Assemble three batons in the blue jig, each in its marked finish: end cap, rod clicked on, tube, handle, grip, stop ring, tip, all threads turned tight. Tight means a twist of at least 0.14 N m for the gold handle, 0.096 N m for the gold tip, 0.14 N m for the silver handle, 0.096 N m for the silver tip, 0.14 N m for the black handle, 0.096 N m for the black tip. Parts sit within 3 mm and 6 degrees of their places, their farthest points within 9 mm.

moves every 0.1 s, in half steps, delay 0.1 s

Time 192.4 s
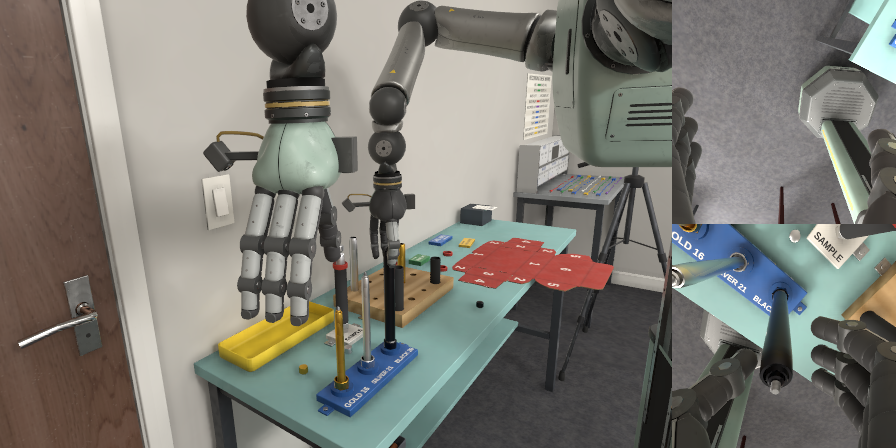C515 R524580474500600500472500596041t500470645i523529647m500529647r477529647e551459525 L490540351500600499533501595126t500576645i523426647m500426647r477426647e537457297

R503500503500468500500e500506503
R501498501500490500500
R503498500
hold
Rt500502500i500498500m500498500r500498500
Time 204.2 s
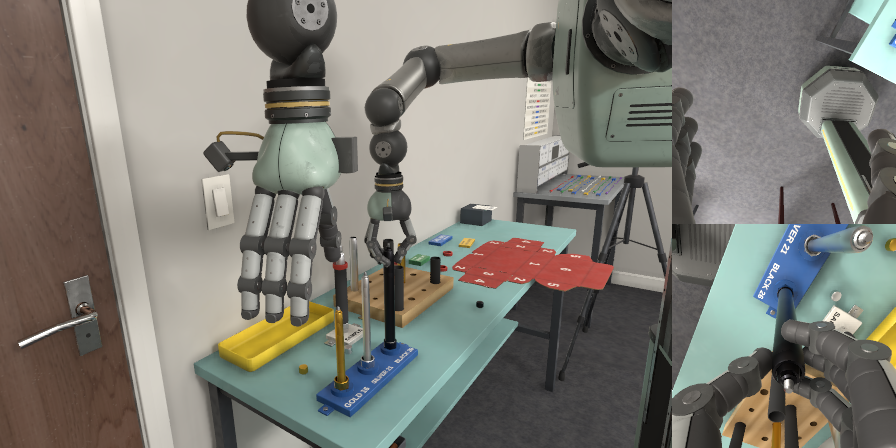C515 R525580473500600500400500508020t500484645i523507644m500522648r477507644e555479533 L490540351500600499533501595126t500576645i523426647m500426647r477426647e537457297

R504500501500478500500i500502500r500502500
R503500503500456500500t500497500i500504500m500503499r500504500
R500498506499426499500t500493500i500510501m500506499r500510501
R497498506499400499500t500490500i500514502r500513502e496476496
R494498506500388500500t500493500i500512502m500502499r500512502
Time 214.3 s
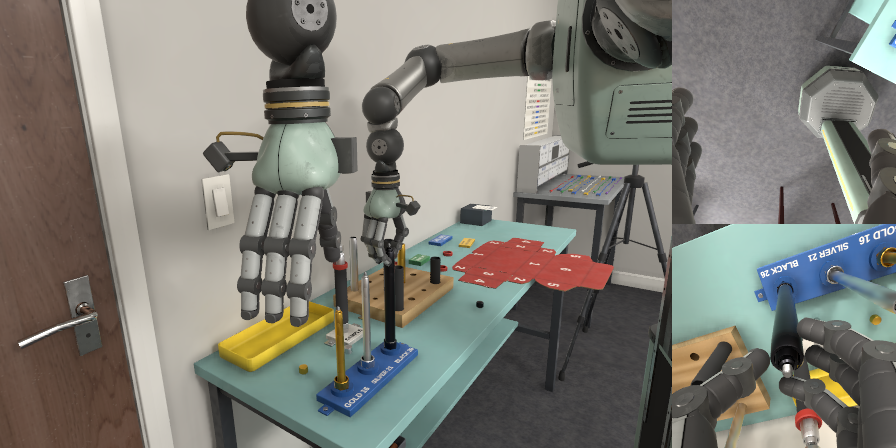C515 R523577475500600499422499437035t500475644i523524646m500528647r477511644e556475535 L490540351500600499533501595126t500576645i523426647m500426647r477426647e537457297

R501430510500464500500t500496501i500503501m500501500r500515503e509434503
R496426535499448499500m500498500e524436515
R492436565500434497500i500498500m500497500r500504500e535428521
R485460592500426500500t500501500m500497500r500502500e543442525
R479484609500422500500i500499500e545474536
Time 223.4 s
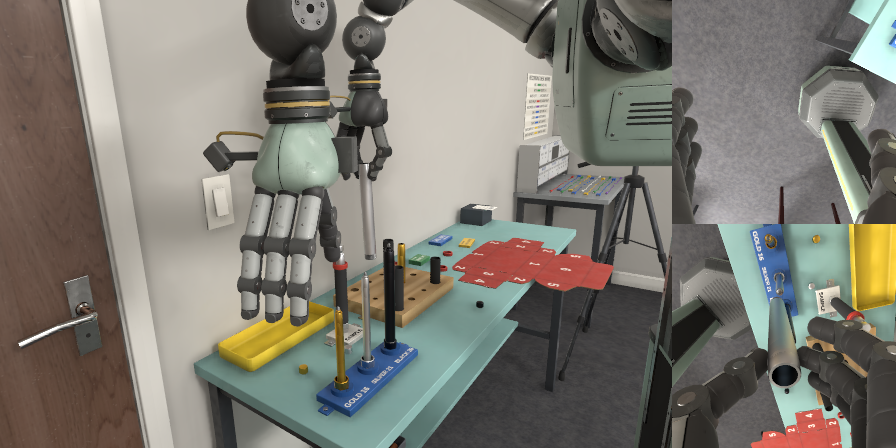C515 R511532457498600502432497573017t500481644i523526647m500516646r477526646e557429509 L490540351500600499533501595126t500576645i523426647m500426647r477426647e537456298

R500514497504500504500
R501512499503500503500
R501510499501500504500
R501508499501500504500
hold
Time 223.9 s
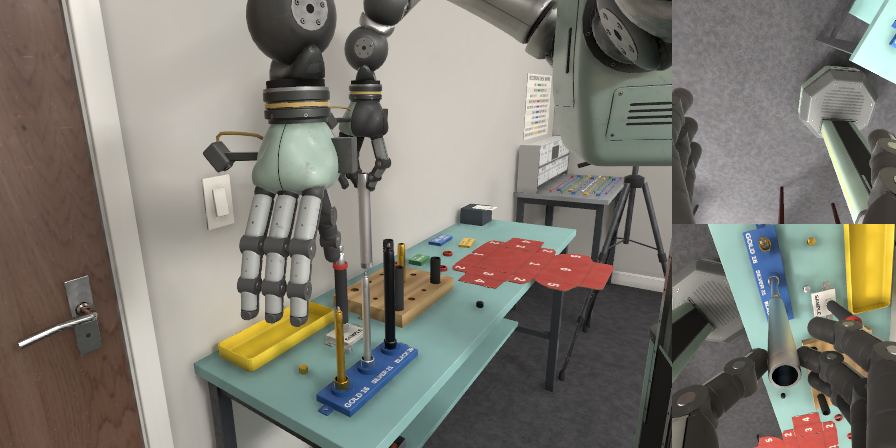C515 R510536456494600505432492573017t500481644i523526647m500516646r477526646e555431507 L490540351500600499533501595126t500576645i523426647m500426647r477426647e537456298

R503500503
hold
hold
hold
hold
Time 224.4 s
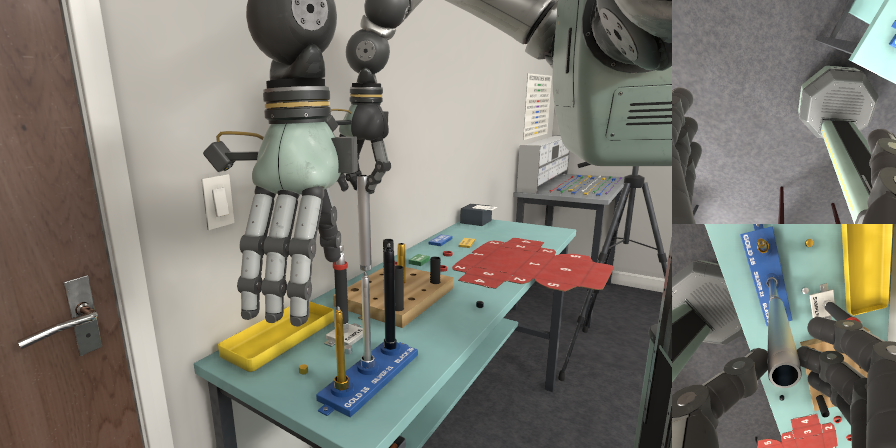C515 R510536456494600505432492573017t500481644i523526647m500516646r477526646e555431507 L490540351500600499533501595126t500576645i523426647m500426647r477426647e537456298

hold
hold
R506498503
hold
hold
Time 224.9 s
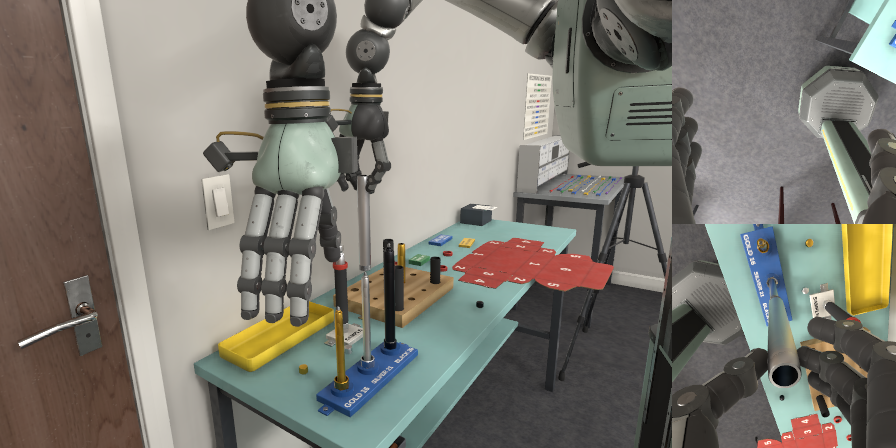C515 R510536456494600505432492573017t500481644i523526647m500516646r477526646e555431507 L490540351500600499533501595126t500576645i523426647m500426647r477426647e537456298

hold
R503500500
R504504499
R504508499
R504510501
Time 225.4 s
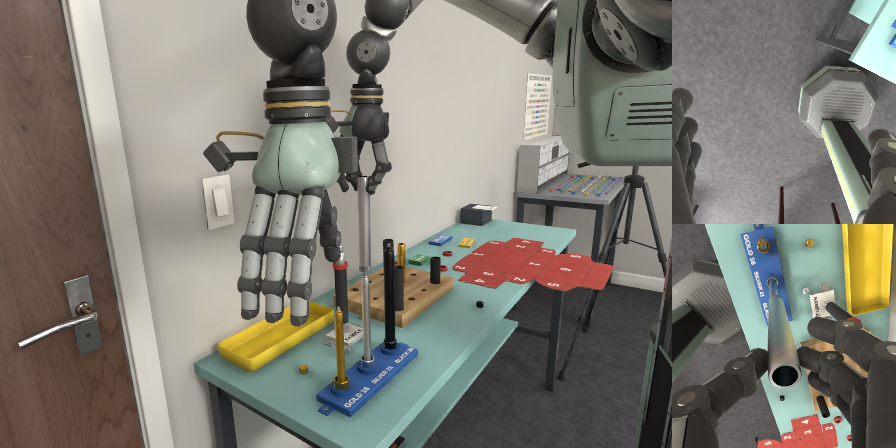C515 R510537455494600505432492573017t500481644i523526647m500516646r477526646e554432507 L490540351500600499533501595126t500576645i523426647m500426647r477426647e537456298

R504512501
R504516501
R503516503
R504516501
hold
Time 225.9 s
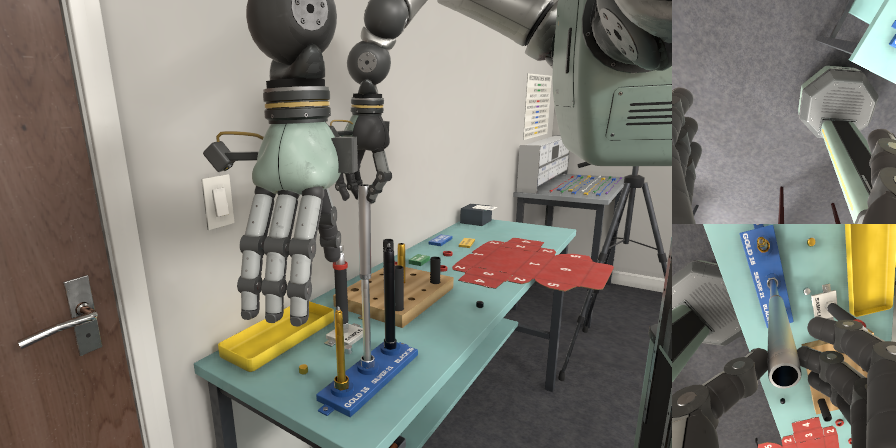C515 R511542456494600505432492573017t500481644i523526647m500516646r477526646e552434507 L490540351500600499533501595126t500576645i523426647m500426647r477426647e537456298

R504502501
hold
L504498501
R501498501
R501504501
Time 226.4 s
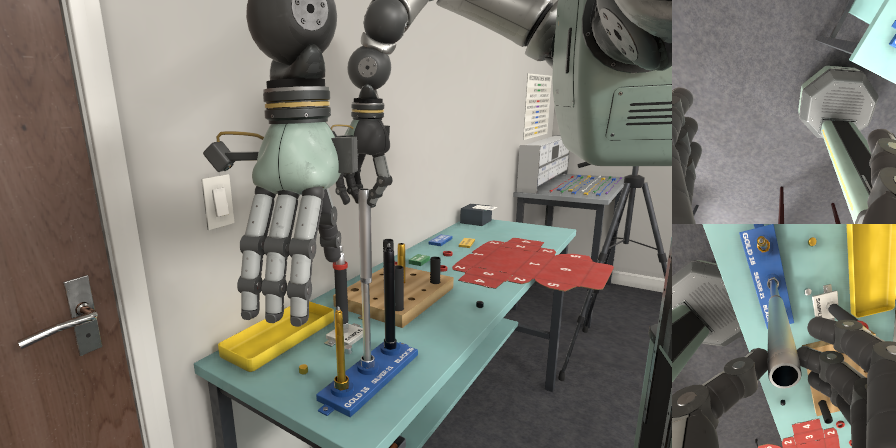C515 R511543456494600505432492573017t500481644i523526647m500516646r477526646e552435507 L490540351500600499533501595126t500576645i523426647m500426647r477426647e537456298

R503514500
R504528501
R503542503
R501558501
R501572501
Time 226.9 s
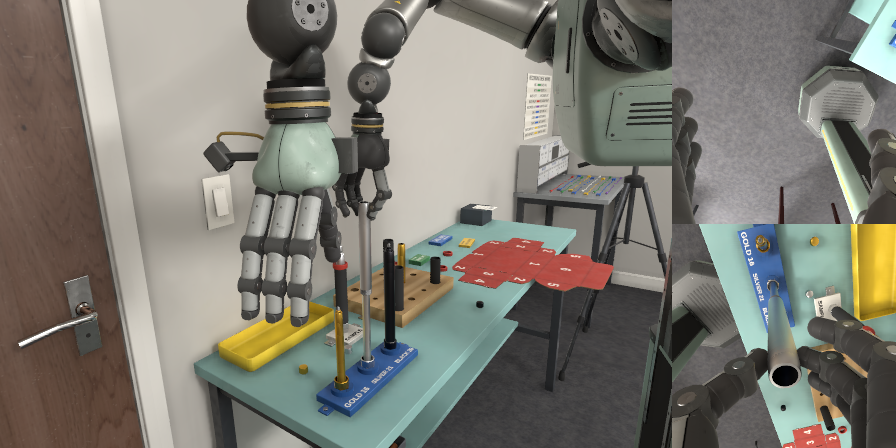C515 R510553455494600505432492573017t500481644i523526647m500516646r477526646e548441506 L490540351500600499533501595126t500576645i523426647m500426647r477426647e537456298

R501584501
R501586501e472558480
R501584501e476554482
R501576501
R504562501
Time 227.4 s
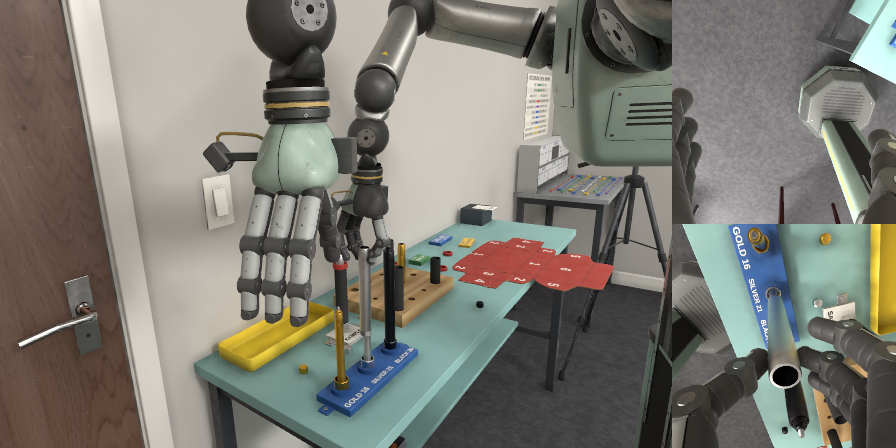C515 R510576455494600505432492573017t500481644i523526647m500516646r477526646e542456503 L490540351500600499533501595126t500576645i523426647m500426647r477426647e537456298

R504548501
R503532503
R501520501
R503508500500500500500
hold
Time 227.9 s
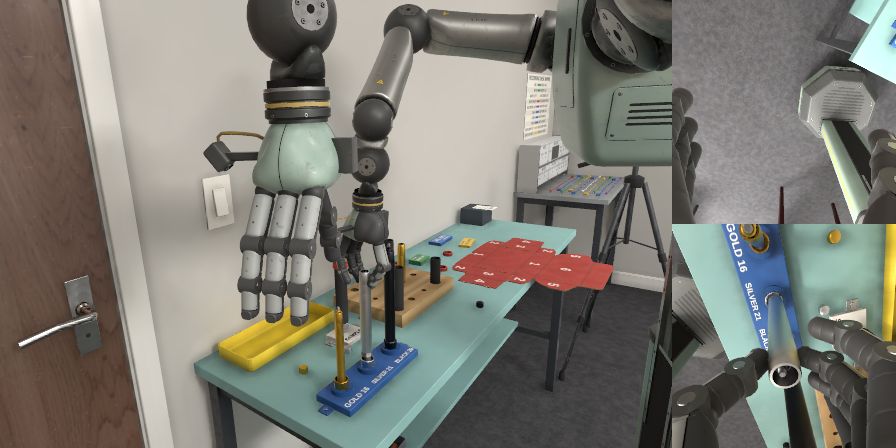C515 R510585455494600505432492573017t500481644i523526647m500516646r477526646e540462501 L490540351500600499533501595126t500576645i523426647m500426647r477426647e537456298

hold
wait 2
R504498499
R506498497
R506496497
R504496499
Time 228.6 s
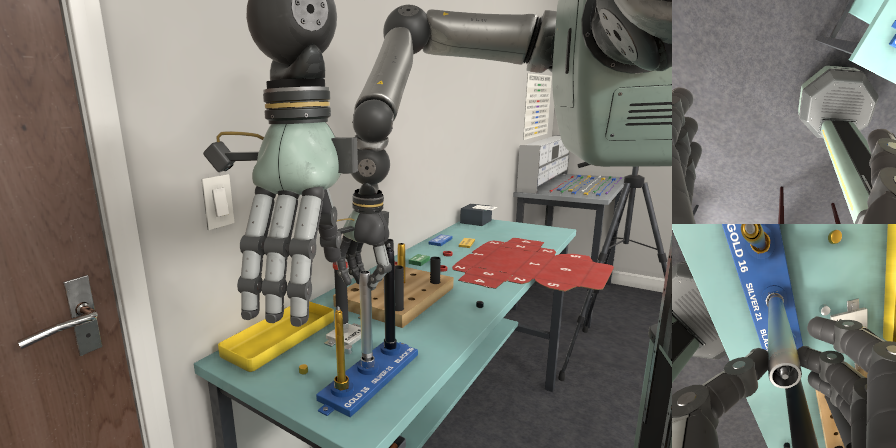C515 R510585455494600505432492573017t500481644i523526647m500516646r477526646e540462501 L490540351500600499533501595126t500576645i523426647m500426647r477426647e537456298

hold
hold
R504498501
hold
hold
R501502501
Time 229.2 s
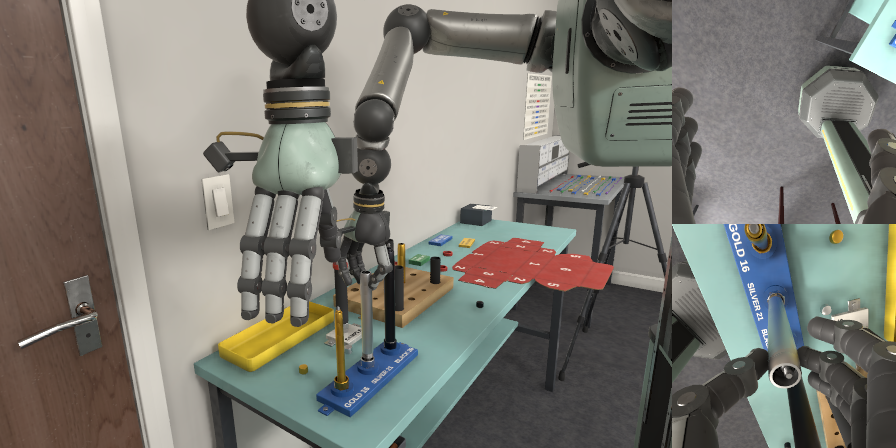C515 R510585455494600505432492573017t500481644i523526647m500516646r477526646e540462501 L490540351500600499533501595126t500576645i523426647m500426647r477426647e537456298

R501506501
R504508501
R504510501
R503510503
R504496501
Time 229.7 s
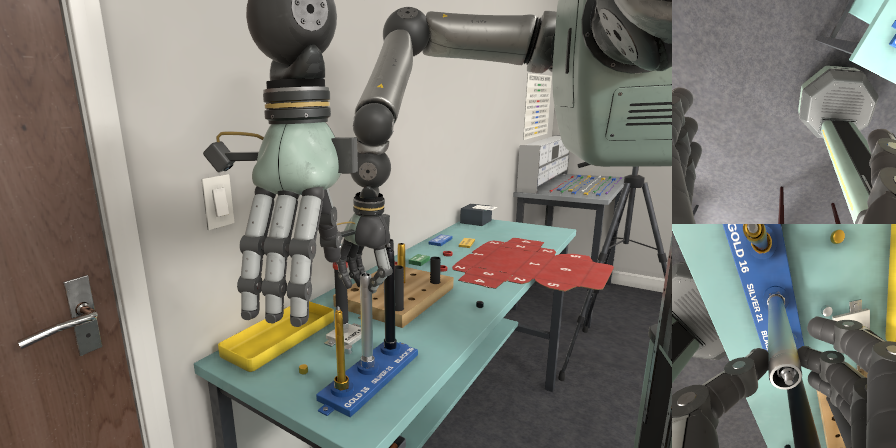C515 R510587455494600505432492573017t500482644i523526647m500517646r477526646e539464501 L490540351500600499533501595126t500576645i523426647m500426647r477426647e537456298

hold
hold
hold
hold
hold
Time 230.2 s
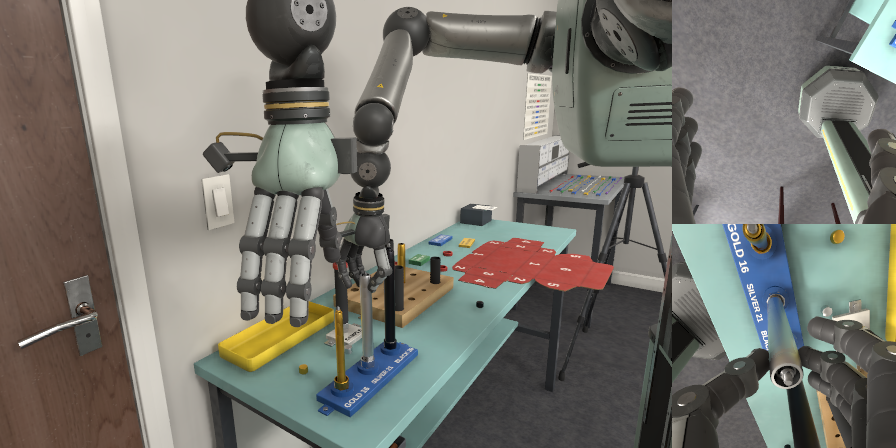C515 R510586455494600505432492573017t500482644i523526647m500517646r477526646e539463501 L490540351500600499533501595126t500576645i523426647m500426647r477426647e537456298

R503496503
hold
R501492501
R503490500
R503490500
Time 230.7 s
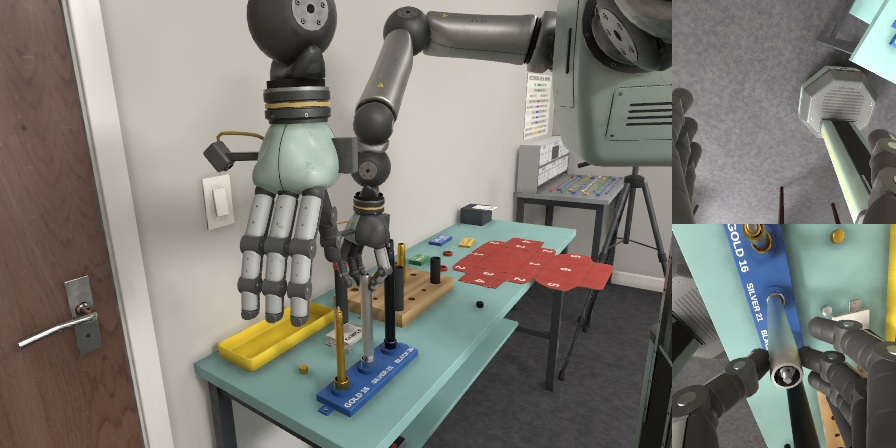C515 R510586455494600505432492573017t500482644i523526647m500517646r477526646e540463501 L490540351500600499533501595126t500576645i523426647m500426647r477426647e537456298

hold
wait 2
R503496503
hold
R501498504
R499498504
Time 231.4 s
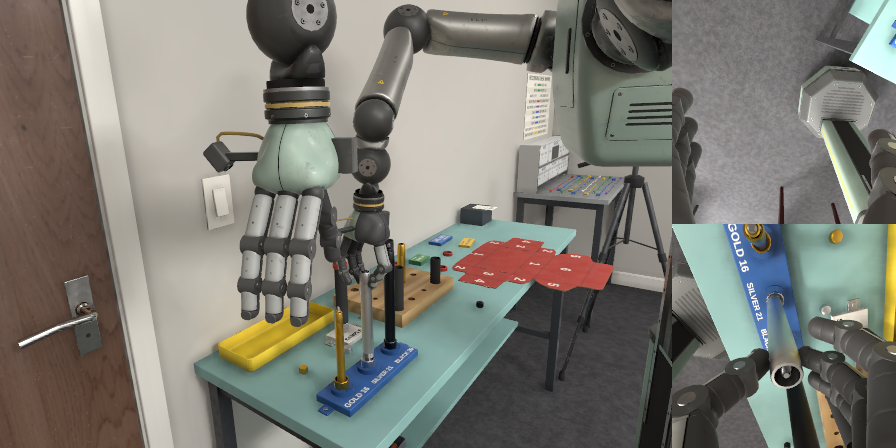C515 R510585455494600506432492573017t500482644i523526647m500517646r477526646e540462501 L490540351500600499533501595126t500576645i523426647m500426647r477426647e537456298

hold
R501498504
R503498503
hold
hold
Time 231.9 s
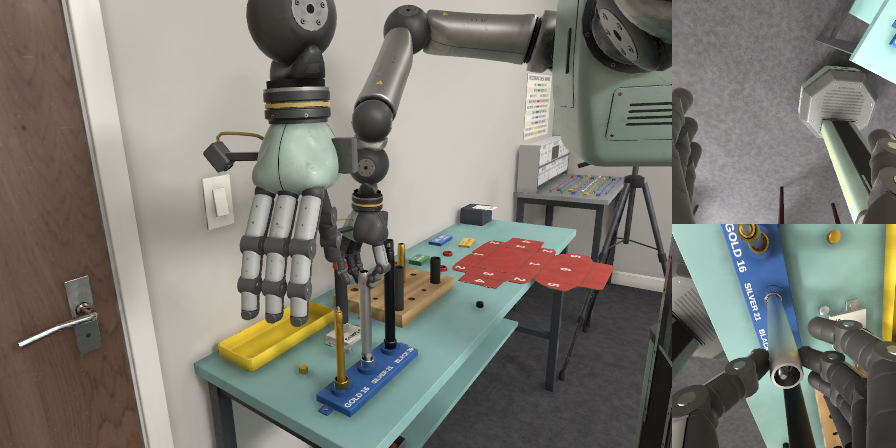C515 R510585456494600505432492573017t500482644i523526647m500517646r477526646e540462501 L490540351500600499533501595126t500576645i523426647m500426647r477426647e537456298

hold
R507498499
R507500499
R504504499
R503506500
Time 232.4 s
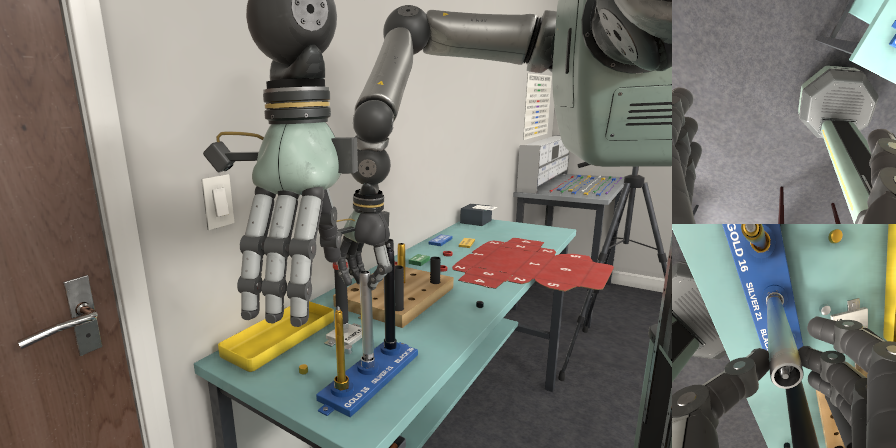C515 R510586455494600505432492573017t500482644i523526647m500517646r477526646e540463501 L490540351500600499533501595126t500576645i523426647m500426647r477426647e537456298

R503508500
R504510501
R503510503
R503506503
hold
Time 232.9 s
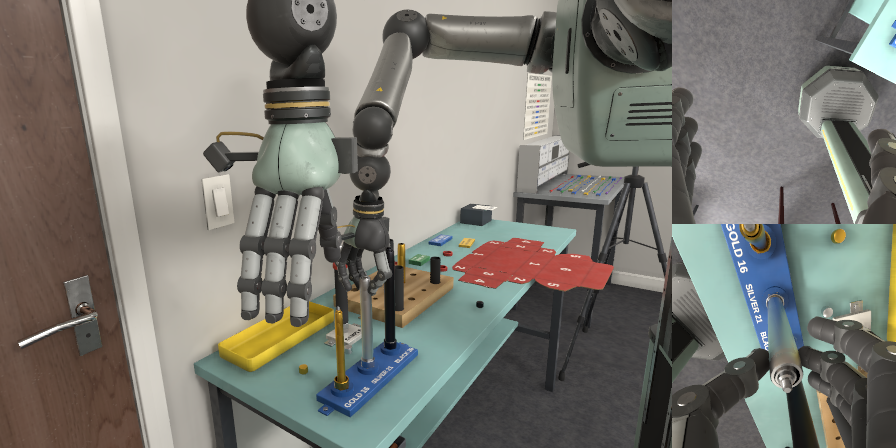C515 R510588455494600505432492573017t500482644i523526647m500517646r477526646e539465501 L490540351500600499533501595126t500576645i523426647m500426647r477426647e537456298

hold
R501498501500522500500
R501498501500548500500
R501498501500576500500
R500498500501598501500
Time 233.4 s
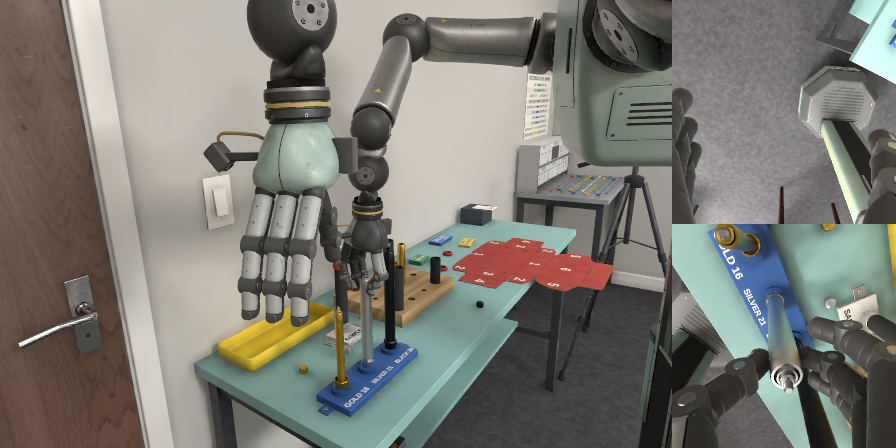C515 R510588455497600507460492591017t500482644i523526647m500517646r477526646e539468501 L490540351500600499533501595126t500576645i523426647m500426647r477426647e537456298

R500498500501612501500
R501498501500614503500
R500498503500614503500
R499498504500612500500
R501500504500614500500
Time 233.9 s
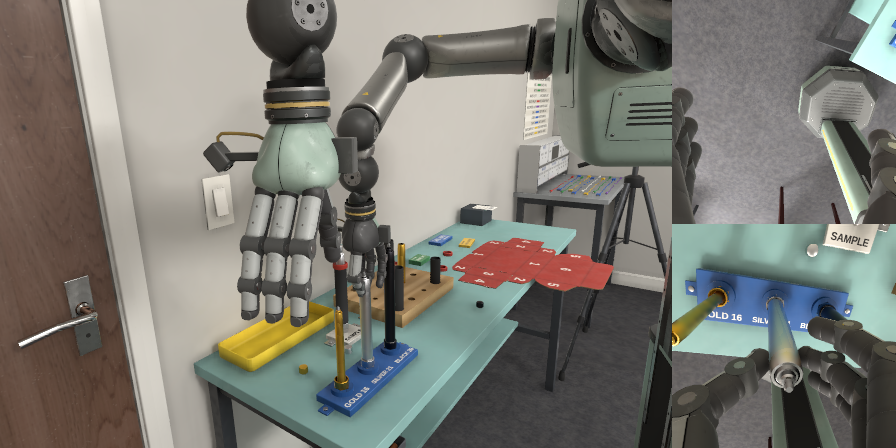C515 R509588455505600507560492580017t500482644i523526647m500517646r477526646e539478505 L490540351500600499533501595126t500576645i523426647m500426647r477426647e537456298

R503500506501616501500
R503498506501614501500e504512513
R501498504500614503500
R503498503500614503500e507512521
R506500503500614500500e509506520
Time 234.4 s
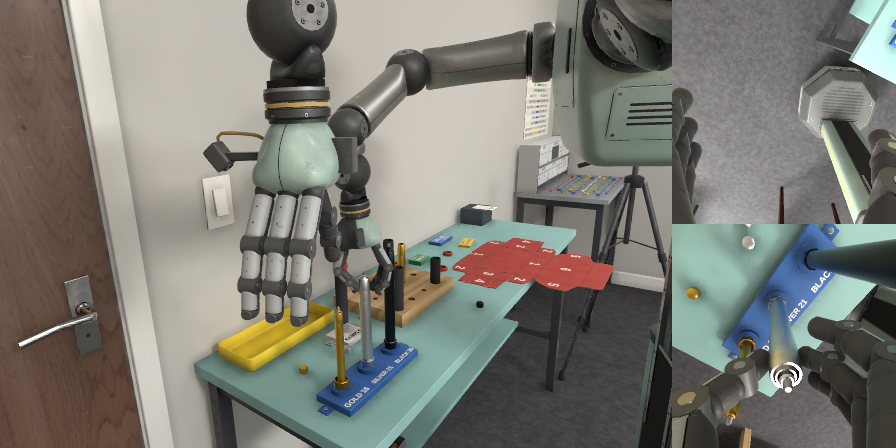C515 R509588456508600500599492485017t500482644i523526647m500517646r477526646e542484511 L490540351500600499533501595126t500576645i523426647m500426647r477426647e537457297

R504498504501614501500
R506500503501616501500
R506500503500614503500
R506498506500614503500
R506500503500612500500e516528521
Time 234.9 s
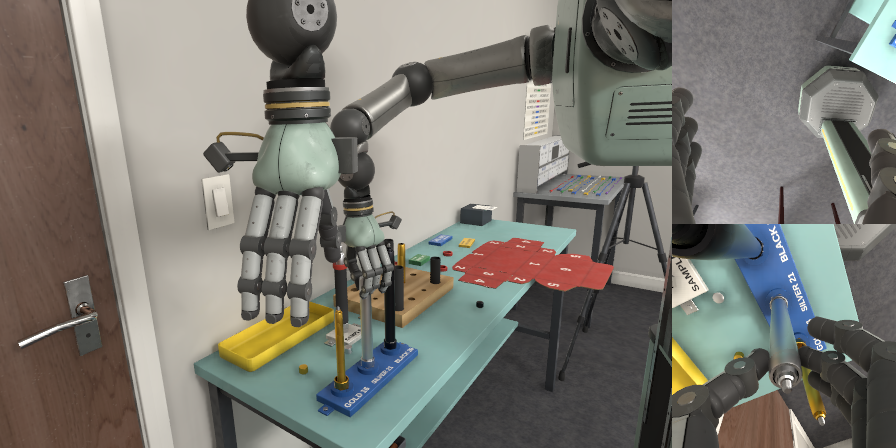C515 R510588456503600493533492406017t500482644i523526647m500517646r477526646e546491519 L490540351500600499533501595126t500576645i523426647m500426647r477426647e537456298

R507500501500612500500
R506500500501612501500
R506500500501610501500e504508504
R506500500501608501500e499496499
R504500499501608501500e493492490
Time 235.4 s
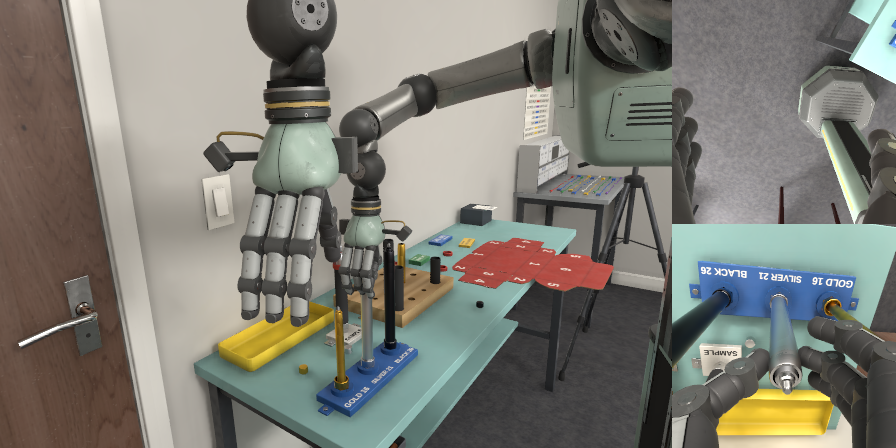C515 R510588456495600494435492424017t500482644i523526647m500517646r477526646e549495521 L490540351500600499533501595126t500576645i523426647m500426647r477426647e537456297

R506500497500608500500e491498486
R503498500500608500500e490494485
R503498500500592500500e484478479
R503500500501568501500e484476479
R503500500501540501500
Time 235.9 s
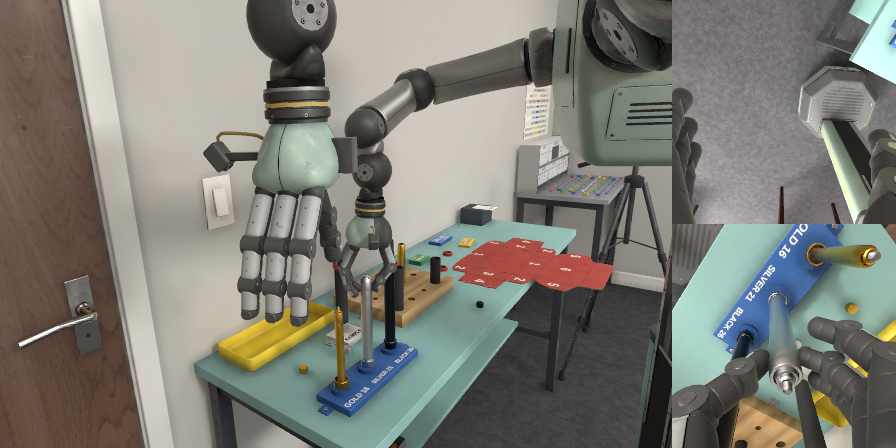C515 R510589455492600500400492501017t500482644i523526647m500517646r477526646e546491518 L490540351500600499533501595126t500576645i523426647m500426647r477426647e537456298

R503498500499516501500
hold
R503500503500500500500
Rt500499501m500481492
Rm500491497
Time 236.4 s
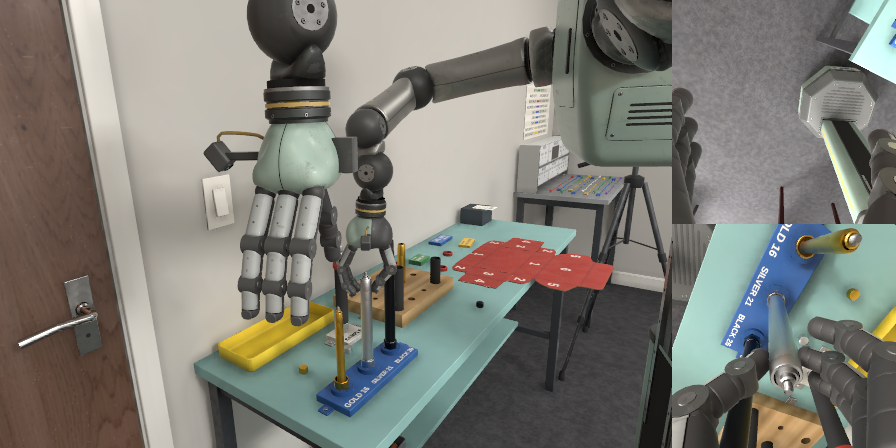C515 R510589455492600500401492508018t500481644i523526647m500516646r477526646e546491518 L490540351500600499533501595126t500576645i523426647m500426647r477426647e537456298

R503500500500502500500t500501500m500501500
Rt500503499i500501500r500501500
R504500501500498500500t500502499m500503501
Rt500500499i500502500m500501500r500502500
Rt500499499i500503500m500502500r500503500
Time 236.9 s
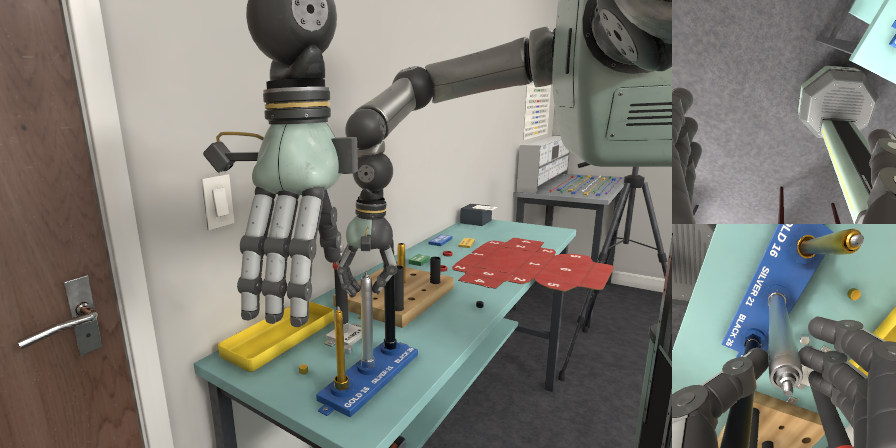C515 R511589455492600501401492508022t500480644i523527647m500519647r477527646e546491517 L490540351500600499533501595126t500576645i523426647m500426647r477426647e537457298

R501498501500484500500t500493500i500506500m500506500r500506500
R501498501500462500500t500491500i500504500m500510500e499486501
R501498501499432499500t500492501i500502500m500508500r500503500
R501498501500404497500i500499500r500499500
R500498503501390496500i500498500e493470493
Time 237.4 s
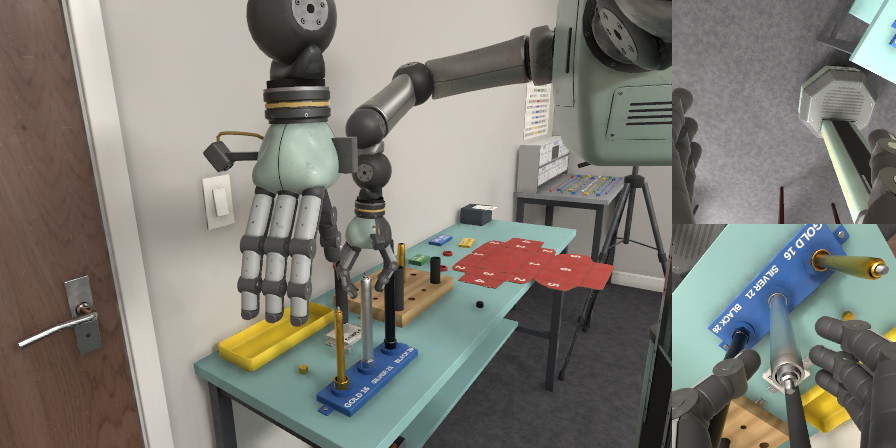C515 R510589455494600497408493460039t500471645i523532647m500528646r477532646e546488518 L490540351500600499533501595126t500576645i523426647m500426647r477426647e537456298

R500498500501382496500i500497500r500497500
R500498500503382497500t500499500e487464479
R503498500506384497500
R504498501504386499500
R504498501504384499500e486462472
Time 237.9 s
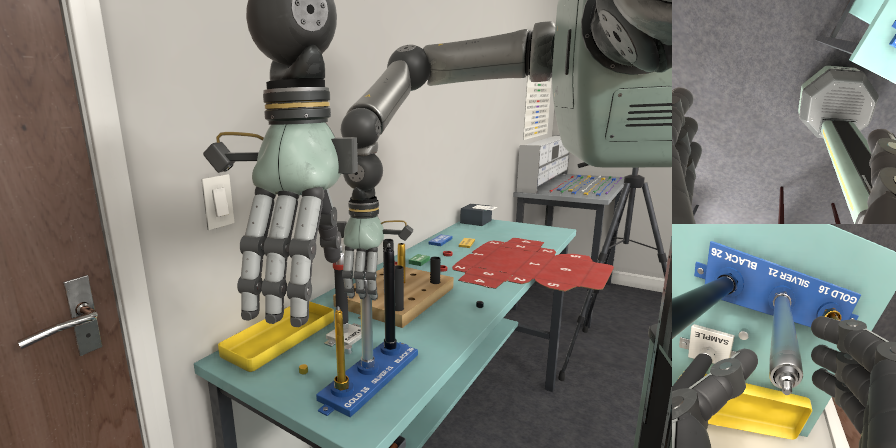C515 R510589455500600498494498400041t500470645i523529647m500529646r477529646e542479513 L490540351500600499533501595126t500576645i523426647m500426647r477426647e537457297

R504498501503382500500
R501498501503382500500
R503498503501384501500e493466473
R503498500500384500500
R504498501500384500500
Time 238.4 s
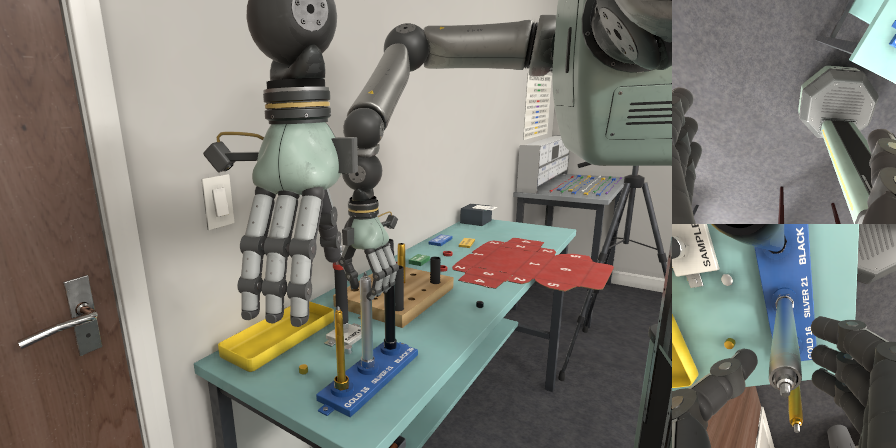C515 R510589455500600500591500460041t500470645i523529647m500529646r477529646e540468505 L490540351500600499533501595126t500576645i523426647m500426647r477426647e537456298

R503498503500384500500e496464468
R503498503500384500500
R503498500499384499500
R503498500499386499500
R503498503500388500500e498486482
